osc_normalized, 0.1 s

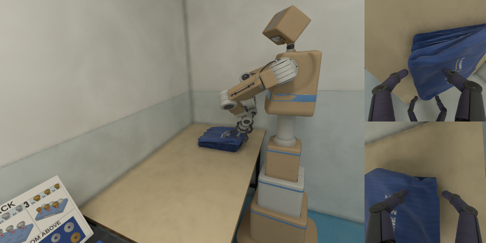R 318 -236 100, 36 -40 -84, -93 -5 -37, 72, tips 0 -45 146, 0 44 147. L 308 -48 100, 35 -41 -84, 93 6 36, 73, tips 0 45 146, 0 -45 146. Base. Camera -60 1231 692, 53 -79 -31, -85 -53 -9

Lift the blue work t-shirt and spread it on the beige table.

[-0.003, -0.002, 0.013, 0.000, 0.017, 0.001, -0.16, 0.000, 0.000, 0.000, 0.000, 0.000, 0.000, -0.004, 0.001, 0.013, -0.002, 0.008, 0.000, -0.16, 0.000, 0.000, 0.000, 0.000, 0.000, 0.000, 0.000, 0.000, 0.000]
